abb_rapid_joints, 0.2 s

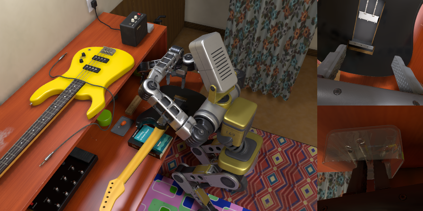R joints 86 9 -101 42 -120 102 108, 598 -254 21, 1 -68 -74, 97 18 -15, 12. L joints 118 0 -89 88 119 -96 7, 332 -69 203, -2 7 -100, 99 15 -1, 76. Torso joints 219. Base. Camera -303 1009 1368, 39 -56 -73, -84 -55 -3
T_ROB_R: MoveAbsJ [85.9,8.9,-101.5,41.7,-119.9,101.8,108.4], vmax, fine, tool0;
T_ROB_R: g_MoveTo 12.1;
T_ROB_L: MoveAbsJ [118.2,0.1,-89.4,88.2,119.4,-95.6,7.3], vmax, fine, tool0;
T_ROB_L: g_MoveTo 76.3;
Set_torso [219.3];
Set_base [0.0,0.0,0.0];

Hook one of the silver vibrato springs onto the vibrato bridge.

T_ROB_R: MoveAbsJ [85.7,8.9,-101.5,41.5,-119.8,101.6,108.2], vmax, fine, tool0;
T_ROB_R: g_MoveTo 12.2;
T_ROB_L: MoveAbsJ [118.2,0.1,-89.4,88.1,119.3,-95.7,7.2], vmax, fine, tool0;
Set_base [-0.1,0.0,0.0];
